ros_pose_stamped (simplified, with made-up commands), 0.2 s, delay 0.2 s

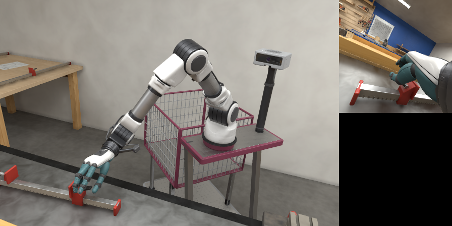R 502 -769 78, 45 -38 -81, 43 -70 57, 42, tips 27 49 119, 21 106 124, 4 106 125, -12 56 118. Camera 1209 -861 667, -82 41 -41, 42 90 6
pose: {position: {x: 0.5016, y: -0.7692, z: 0.0777}, orientation: {x: 0.907, y: 0.283, z: 0.169, w: 0.262}}
gripper: {position: 0.0415}
thumb: {thumb_x: 0.0268, thumb_y: 0.0495, thumb_z: 0.1195}
index: {index_x: 0.0211, index_y: 0.1057, index_z: 0.1242}
middle: {middle_x: 0.0040, middle_y: 0.1063, middle_z: 0.1253}
ring: {ring_x: -0.0117, ring_y: 0.0558, ring_z: 0.1180}

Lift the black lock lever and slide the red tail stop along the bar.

pose: {position: {x: 0.5126, y: -0.7544, z: 0.0750}, orientation: {x: 0.908, y: 0.284, z: 0.171, w: 0.258}}
gripper: {position: 0.0414}
thumb: {thumb_x: 0.0293, thumb_y: 0.0495, thumb_z: 0.1195}
index: {index_x: 0.0211, index_y: 0.1056, index_z: 0.1243}
ring: {ring_x: -0.0121, ring_y: 0.0453, ring_z: 0.1190}
